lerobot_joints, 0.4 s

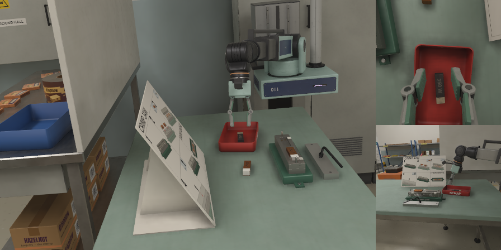R joints 25 99 96 93 4 -80 -19, 706 -287 86, 33 -7 -94, -11 -99 3, 41. Torso joints 534. Base. Camera 2011 -414 557, -94 -3 -34, 0 100 -9
{"j1.pos": 25.0, "j2.pos": 98.5, "j3.pos": 95.8, "j4.pos": 92.9, "j5.pos": 4.5, "j6.pos": -79.6, "j7.pos": -18.8, "grip.pos": 43, "t1.pos": 533.8, "forward.pos": 0.0, "left.pos": 0.0, "turn_left.pos": 0.0}

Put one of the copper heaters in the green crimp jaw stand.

{"j1.pos": 20.3, "j2.pos": 97.7, "j3.pos": 177.0, "j4.pos": 174.1, "j5.pos": 0.1, "j6.pos": -88.7, "j7.pos": -10.7, "grip.pos": 43, "t1.pos": 533.8, "forward.pos": 0.0, "left.pos": 0.0, "turn_left.pos": 0.0}
